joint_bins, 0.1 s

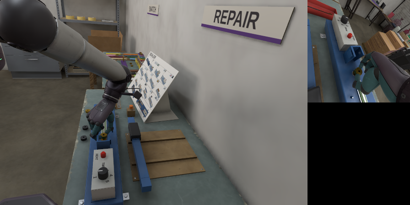R joints 33 90 59 83 97 -96 4, 480 -56 76, 0 0 -100, -72 -69 0, 10, tips 18 29 106, 18 64 108, 6 45 63, -10 42 56, -22 42 51. Torso joints 848. Base. Camera 496 -621 511, 25 86 -45, 97 -24 8

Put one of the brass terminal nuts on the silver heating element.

128 128 128 128 128 128 128 0 128 128 128 128 128 128 128 128 128 128 128 128 128 128 128 128 128 128 128
